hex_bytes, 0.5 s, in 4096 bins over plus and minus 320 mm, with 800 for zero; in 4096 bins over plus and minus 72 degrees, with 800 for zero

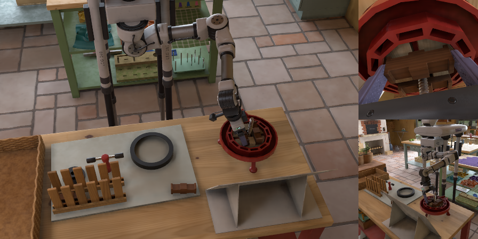R 263 1322 1122, 34 94 6, -17 0 99, 99. Base. Camera 1439, 0 74 67, 100 0 0

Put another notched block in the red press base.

8067FC76D8008097FA000800800800
